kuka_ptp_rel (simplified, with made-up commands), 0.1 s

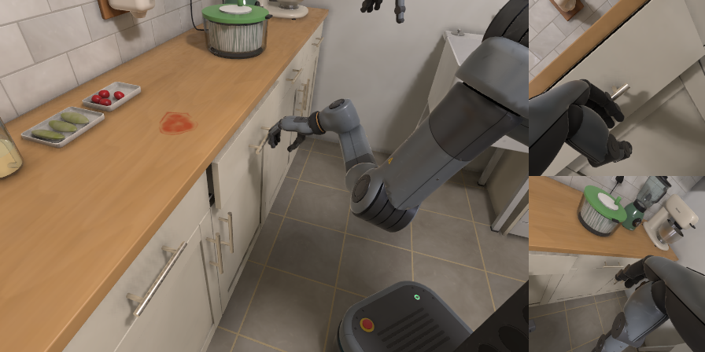R joints 84 45 -54 101 -119 95 -112, 530 16 393, 0 0 -100, 100 0 0, 96, tips 17 -13 122, 29 106 124, 6 107 125, -18 107 121. L joints 6 22 -35 89 -34 -71 88, 572 251 26, 25 19 -95, -74 -60 -31, 31, tips 17 -23 124, 26 -70 125, 6 -71 124, -15 -70 121. Torso joints 670. Camera -120 679 570, 68 -36 -64, -44 -90 3

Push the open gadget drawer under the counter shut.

R: PTP_REL {A1 0.00, A2 0.03, A3 0.02, A4 0.07, A5 0.01, A6 0.02, A7 0.03}
L: PTP_REL {A1 0.55, A2 0.23, A3 0.48, A4 -0.76, A5 0.54, A6 0.66, A7 -0.25}
L: GRIP(34.5)
